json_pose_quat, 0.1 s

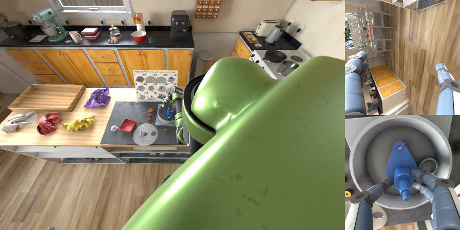R 463 -538 93, -4 -3 -100, -84 -54 5, 28, tips 0 -23 145, 12 22 146, -12 23 147. L 408 407 267, 71 41 -57, -49 -28 -82, 126, tips 0 75 145, 12 -74 147, -12 -74 147. Base. Head -54 56. Camera 75 -59 922, 33 -45 -83, -81 -59 0
{"right": {"position": [0.463, -0.538, 0.093], "rotation": [0.023, 0.878, -0.478, -0.013], "gripper": 0.028, "thumb": [0.000, -0.023, 0.145], "index": [0.012, 0.022, 0.146], "middle": [-0.012, 0.023, 0.147]}, "left": {"position": [0.408, 0.407, 0.267], "rotation": [0.402, -0.767, 0.443, -0.231], "gripper": 0.126, "thumb": [0.000, 0.075, 0.145], "index": [0.012, -0.074, 0.147], "middle": [-0.012, -0.074, 0.147]}, "base": [0.000, 0.000, 0.000], "head": [-0.938, 0.974]}

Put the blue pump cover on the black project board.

{"right": {"position": [0.463, -0.538, 0.108], "gripper": 0.013, "thumb": [0.000, -0.015, 0.143], "index": [0.012, 0.016, 0.144], "middle": [-0.012, 0.014, 0.145]}}
